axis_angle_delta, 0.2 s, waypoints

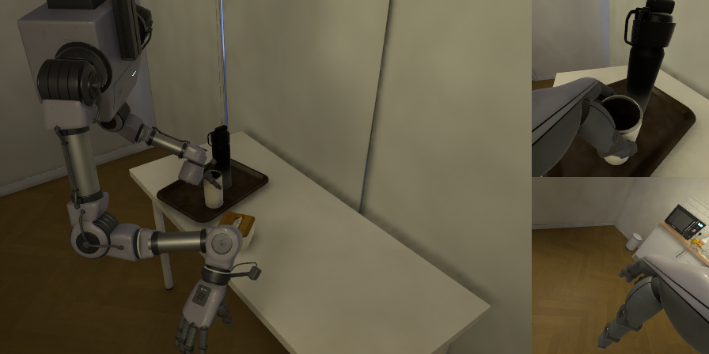R 357 -473 1016, 9 -5 -99, -47 -88 0, 96, tips 15 -12 123, 26 105 124, 5 106 125, -16 106 122, -40 102 103. L 218 393 837, 51 35 -78, 57 -82 0, 62, tips 15 -8 124, 24 -83 126, 5 -86 126, -14 -84 122, -35 -79 109. Base. Camera 511 -1158 1923, -5 83 -56, 100 6 0

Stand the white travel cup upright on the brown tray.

right position: 0.0 0.0 0.0
left position: 0.0 0.0 0.0; rotation: -0.59 -0.78 0.21 0.1; gripper: 6.2; thumb: 0.0 0.0 0.0; index: 0.0 -0.1 0.0; middle: 0.0 -0.1 0.0; ring: 0.0 -0.1 0.0; little: 0.0 0.0 0.0
